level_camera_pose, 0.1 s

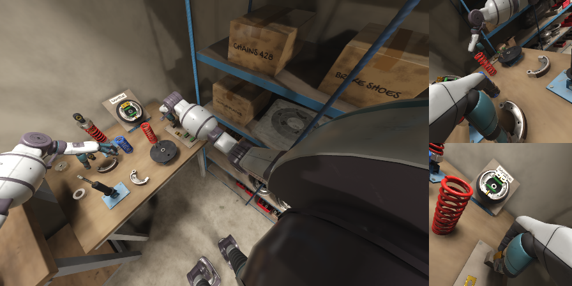R -286 696 675, 8 99 12, -74 -2 67, 8, tips 21 38 153, 23 77 155, 8 54 93. L -621 698 379, 0 100 0, -78 1 -62, 119, tips 21 14 152, 30 -130 154, 6 -130 154. Base. Camera 1506, 0 82 57, 100 0 0
R428674419508599512426498567008t500500500i500500500m500500500 L345674345500600500422501438119t500500500i500500500m500500500 B500500500

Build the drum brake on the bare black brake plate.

R428674419508599512426498567004t500503500i500501500 L345675345
